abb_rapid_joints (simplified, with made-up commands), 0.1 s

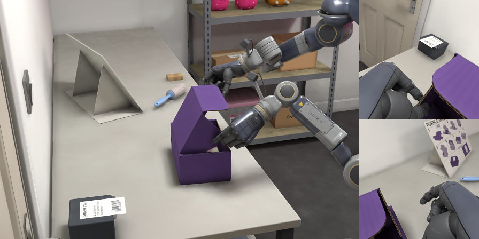R joints 48 59 -82 122 13 -91 118, 524 -145 186, 54 41 -74, 66 -75 6, 55, tips 15 -1 125, 15 94 125, 6 43 74, -10 40 66, -22 39 60. L joints 19 24 -52 110 -25 -83 108, 554 105 140, 67 -38 -63, -50 -87 -1, 0, tips 17 -38 124, 16 -53 126, 6 -45 62, -10 -43 56, -22 -42 51. Torso joints 558. Base. Camera 818 1370 792, -11 -90 -41, -99 13 -3
T_ROB_R: MoveAbsJ [47.5,59.4,-81.5,121.7,12.8,-91.1,117.8], v10, fine, tool0;
T_ROB_R: g_MoveTo 55.0;
T_ROB_R: Set_thumb [15.1,-1.2,124.8];
T_ROB_R: Set_index [15.0,94.3,125.1];
T_ROB_R: Set_middle [6.5,43.3,74.2];
T_ROB_R: Set_ring [-9.9,39.8,65.9];
T_ROB_R: Set_little [-21.7,39.4,59.6];
T_ROB_L: MoveAbsJ [18.8,23.5,-51.7,110.4,-25.5,-83.4,108.4], v10, fine, tool0;
T_ROB_L: g_MoveTo 0.0;
T_ROB_L: Set_thumb [16.7,-38.2,123.7];
T_ROB_L: Set_index [16.3,-53.3,126.1];
T_ROB_L: Set_middle [6.0,-45.4,62.2];
T_ROB_L: Set_ring [-9.9,-42.9,56.0];
T_ROB_L: Set_little [-21.9,-41.8,50.8];
Set_torso [557.9];
Set_base [0.0,0.0,0.0];

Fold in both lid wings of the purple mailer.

T_ROB_R: MoveAbsJ [49.4,65.3,-77.1,121.3,23.7,-90.0,107.7], v300, fine, tool0;
T_ROB_R: g_MoveTo 54.9;
T_ROB_R: Set_thumb [15.1,-1.1,124.8];
T_ROB_R: Set_index [14.9,94.7,125.4];
T_ROB_R: Set_middle [6.5,43.6,73.4];
T_ROB_R: Set_ring [-10.0,40.1,65.5];
T_ROB_R: Set_little [-21.5,39.4,59.6];
T_ROB_L: MoveAbsJ [18.9,23.5,-51.7,110.0,-24.4,-83.4,108.0], v40, fine, tool0;
T_ROB_L: g_MoveTo 0.1;
T_ROB_L: Set_thumb [14.4,-56.1,116.8];
T_ROB_L: Set_index [19.8,-32.9,117.8];
T_ROB_L: Set_ring [-10.0,-42.8,55.9];
T_ROB_L: Set_little [-21.5,-41.8,50.7];
